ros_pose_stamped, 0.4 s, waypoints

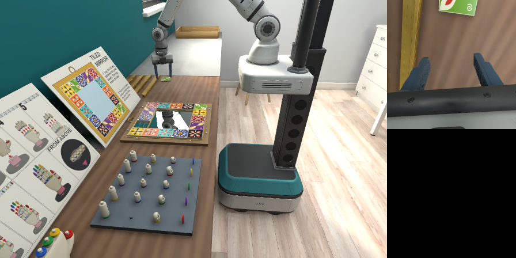R 587 -28 59, -1 1 -100, -94 -34 0, 66. Base. Camera 262 1230 502, 11 -84 -53, -99 -11 -3
pose: {position: {x: 0.5868, y: -0.0277, z: 0.0592}, orientation: {x: -0.818, y: 0.575, z: 0.004, w: 0.001}}
gripper: {position: 0.0659}
base: {forward: 0.0000, left: 0.0000, turn_left: 0.000}

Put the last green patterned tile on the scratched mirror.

pose: {position: {x: 0.5974, y: -0.1155, z: 0.0450}, orientation: {x: -0.754, y: 0.657, z: -0.001, w: -0.001}}
base: {forward: -0.0001, left: 0.0000, turn_left: 0.000}
